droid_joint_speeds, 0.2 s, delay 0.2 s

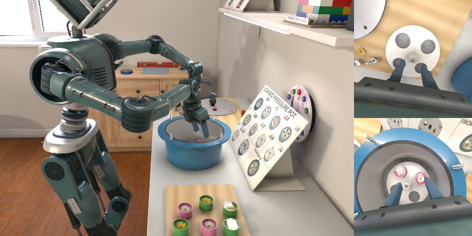R joints 77 24 -84 94 -112 75 32, 512 -17 125, 27 21 -94, 63 -78 0, 58. L joints 93 58 -108 99 -91 75 52, 459 308 93, 0 0 -100, 19 -98 -1, 42. Torso joints 465. Base. Camera 534 -1089 635, -10 91 -39, 99 12 1

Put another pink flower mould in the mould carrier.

[0.00, 0.55, 0.11, 0.39, -0.07, 0.29, 0.78, 0.47, 0.00, 0.00, 0.00, 0.00, 0.00, 0.00, 0.00, 0.62, 0.000, 0.000, 0.000, 0.00]
